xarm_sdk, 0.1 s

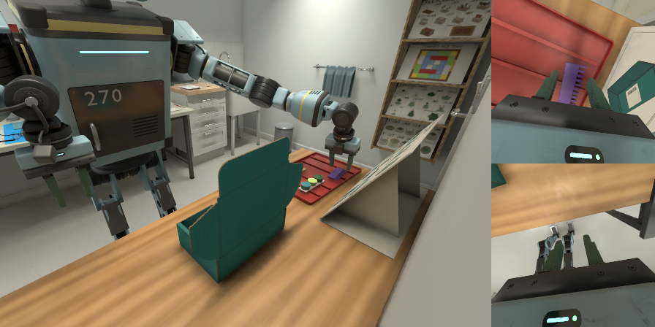R 312 -209 157, -1 0 -100, 1 -100 0, 38. L 570 575 43, 2 21 -98, 100 8 3, 54. Base. Camera 854 -231 442, -63 63 -45, 71 71 1
right.set_servo_cartesian([311.6, -208.7, 157.3, 180.0, 0.4, 0.4])
right.set_gripper_position(297)
left.set_servo_cartesian([569.6, 574.7, 43.4, 178.0, -12.1, 95.0])
left.set_gripper_position(420)
base.move(0.0, 0.0, 0.0)

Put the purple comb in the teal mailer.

right.set_servo_cartesian([311.4, -208.7, 157.2, 180.0, 0.4, 0.4])
left.set_servo_cartesian([570.4, 574.7, 28.0, 177.8, -12.2, 94.9])
base.move(0.1, 0.0, 0.0)
